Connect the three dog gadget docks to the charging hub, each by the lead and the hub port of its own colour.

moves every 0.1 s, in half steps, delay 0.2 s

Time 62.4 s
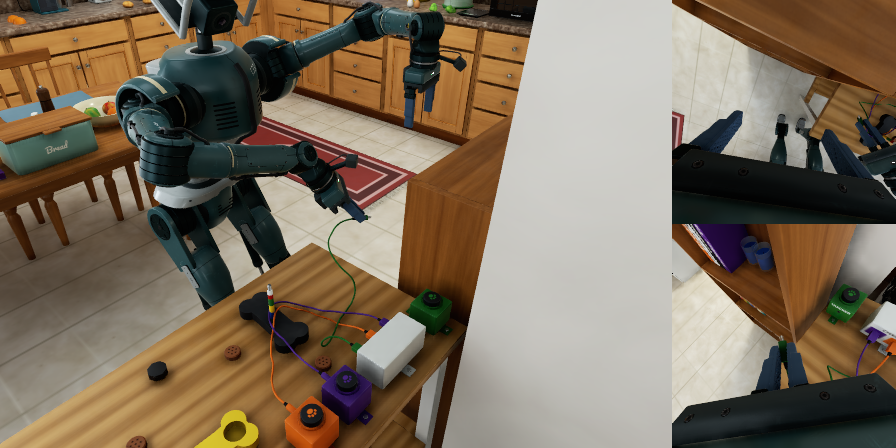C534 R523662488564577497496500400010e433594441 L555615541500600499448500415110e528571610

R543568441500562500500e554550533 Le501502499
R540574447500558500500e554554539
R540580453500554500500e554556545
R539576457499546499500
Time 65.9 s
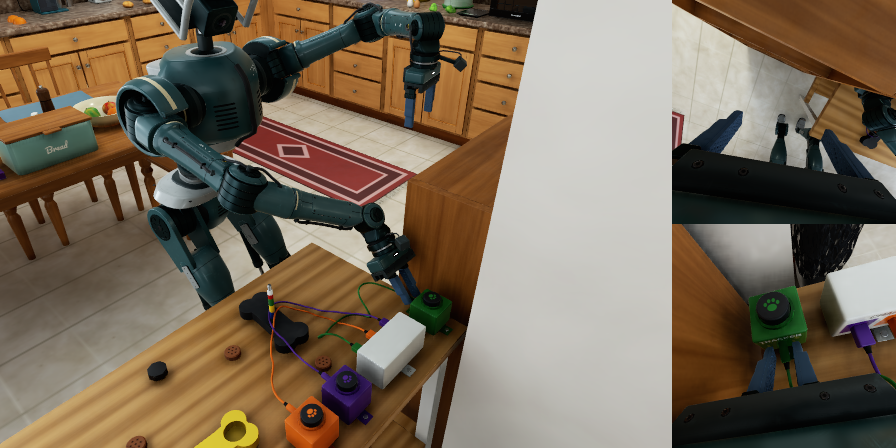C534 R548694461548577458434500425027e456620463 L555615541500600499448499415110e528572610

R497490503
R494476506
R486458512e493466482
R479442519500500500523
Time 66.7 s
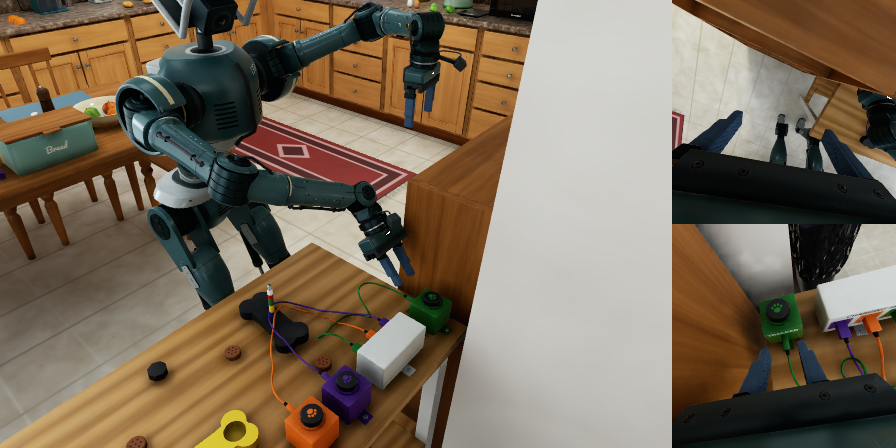C534 R540677468549577458434501425050e452610456 L555615541500600499448499415110e528571611

R461458534
R471470527499500501500
R482482516
R492492509
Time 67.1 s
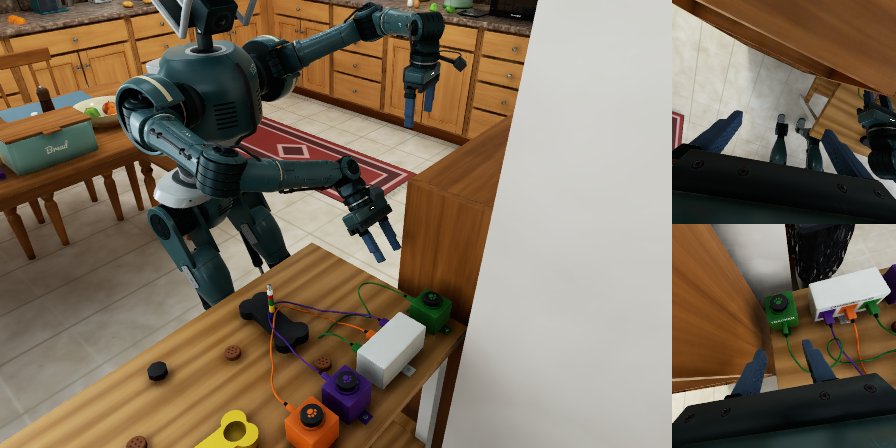C534 R532669474548576457434500425050e449605453 L555615541500600499448499415110e528571610

R497498503
hold
hold
R500500500
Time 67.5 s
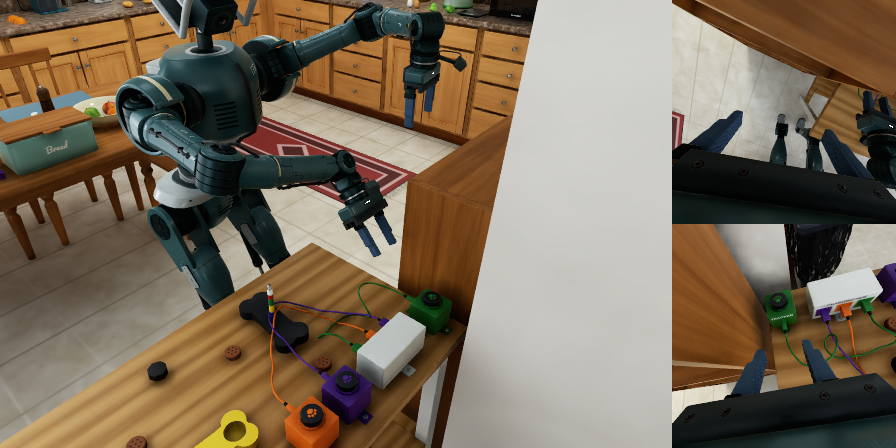C534 R532668475548577457434500425050e449604453 L555615541500600499448499415110e528571610

hold
hold
hold
hold
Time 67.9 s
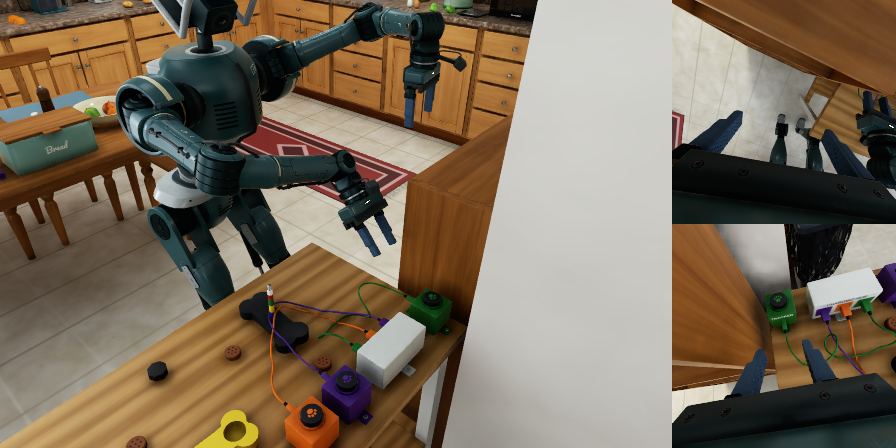C534 R532668475548577457434500425050e449604453 L555615541500600499448499415110e528571610

hold
hold
hold
hold
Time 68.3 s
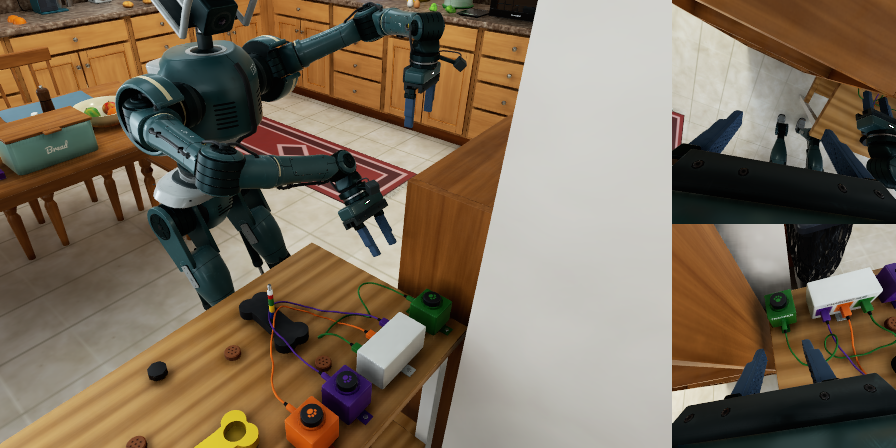C534 R532668475548577457434500425050e449604453 L555615541500600499448499415110e528571610

done
